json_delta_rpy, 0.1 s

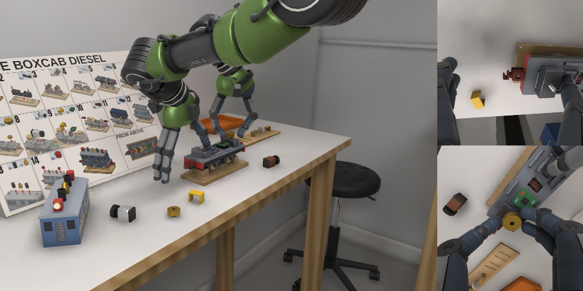R 552 -50 89, 4 3 -100, 73 69 5, 28, tips 0 -23 145, 12 22 147, -12 22 147. L 558 105 56, 0 -14 -99, -3 -99 14, 126, tips 0 75 146, 12 -74 147, -12 -74 147. Base. Camera 26 689 351, 58 -76 -31, -79 -61 2

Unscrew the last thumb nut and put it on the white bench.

{"right": {"position": {"x": -1.1, "y": 0.8, "z": 0.3}, "rotation": {"roll": 0.1, "pitch": 0.0, "yaw": -12.7}, "grip": 0.23}, "left": {"grip": 0.93}}
